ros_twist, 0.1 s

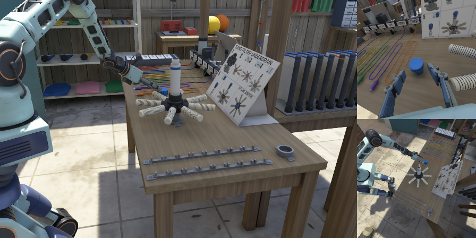R 718 291 83, 81 -3 -59, -4 -100 -1, 72. Base. Camera -94 -804 534, 61 68 -42, 75 -66 2

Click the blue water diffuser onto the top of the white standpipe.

twist: {linear: {x: 0.040, y: -0.002, z: -0.031}, angular: {x: 0.00, y: 0.00, z: 0.00}}
gripper: {position: 0.072}
cmd_vel: {linear: {x: 0.000, y: 0.000}, angular: {z: 0.00}}
